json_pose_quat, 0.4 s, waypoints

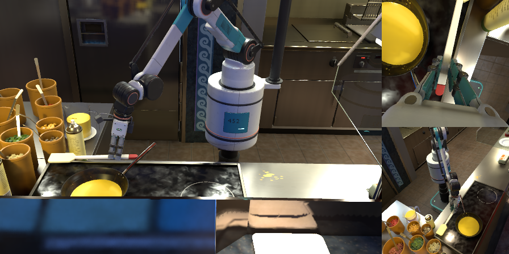R 569 -527 77, 2 -22 -97, -100 -3 -2, 22. Camera 1717 -261 862, -87 2 -50, 0 100 3
{"arm": {"position": [0.569, -0.527, 0.077], "rotation": [0.072, 0.714, -0.691, 0.086], "gripper": 0.022}}

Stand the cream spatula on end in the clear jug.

{"arm": {"position": [0.498, -0.550, 0.224], "rotation": [-0.043, 0.709, -0.689, 0.148], "gripper": 0.000}}
